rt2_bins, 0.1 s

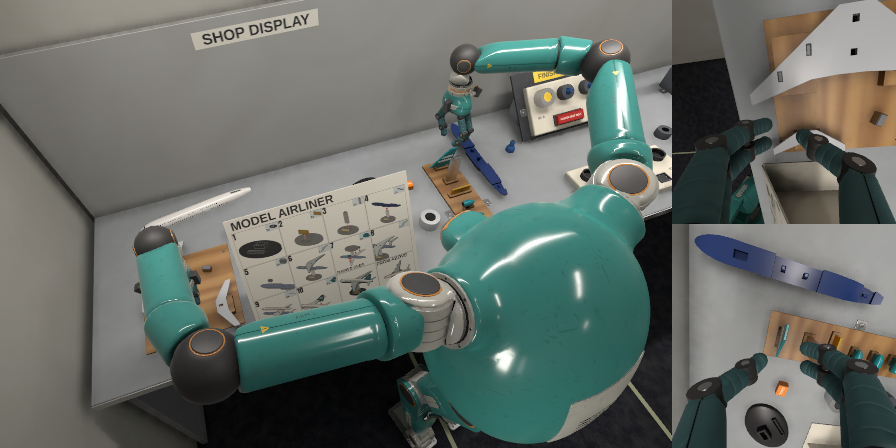R 490 -250 134, -6 -1 -100, -99 -10 6, 35, tips 0 -27 146, 12 25 147, -12 25 147. L 358 575 102, -5 2 -100, 94 -33 -6, 25, tips 0 22 145, 12 -21 147, -12 -21 147. Base. Camera -156 474 930, 54 -28 -80, -49 -87 -3

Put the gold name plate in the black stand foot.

0 127 128 129 128 128 128 187 128 128 128 128 127 128 128 127 128 128 128 128 128 128 128 204 128 128 128 128 128 128 128 128 128 128 128 128
